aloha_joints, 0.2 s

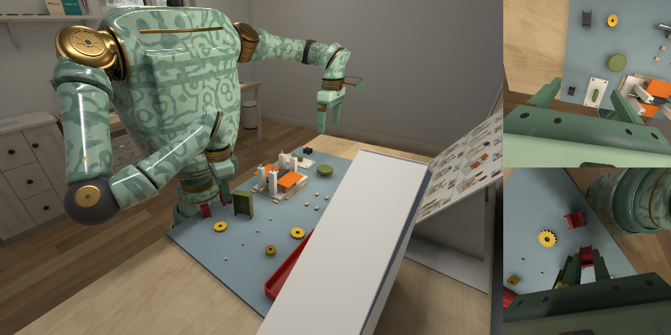R joints 43 28 -75 131 96 -136 -104, 267 -81 59, 0 2 -100, -90 44 1, 21. L joints 60 74 -60 127 114 -110 86, 368 332 160, 0 0 -100, 0 -100 0, 93. Torso joints 328. Base. Camera 712 -423 450, -61 63 -49, 74 67 -7
[1.043, 1.294, -1.052, 2.217, 1.988, -1.926, 1.497, 0.84, 0.758, 0.494, -1.311, 2.291, 1.668, -2.368, -1.817, 0.19, 0.328, 0.000, 0.000, 0.000]

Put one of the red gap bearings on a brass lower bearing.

[1.044, 1.294, -1.052, 2.217, 1.990, -1.927, 1.497, 0.84, 0.915, 0.486, -1.349, 2.357, 1.856, -2.408, -1.651, 0.00, 0.328, 0.000, 0.000, 0.000]
